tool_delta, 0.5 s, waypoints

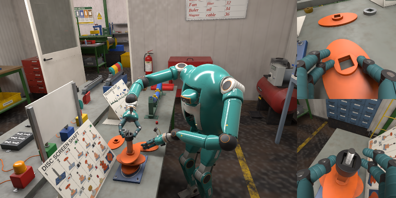R -122 574 898, -1 50 -86, -97 -20 -11, 45, tips 0 -27 144, 12 39 147, -12 32 148. L -42 773 1091, -80 50 34, 46 15 87, 46, tips 0 29 147, 12 -39 147, -12 -30 148. Base. Camera 1580, -1 38 92, 100 4 0

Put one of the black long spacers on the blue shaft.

R441488536500500500485t500511497i500499500m500486497 L497499501500499500485t500492498i500500500m500513498 B500500500
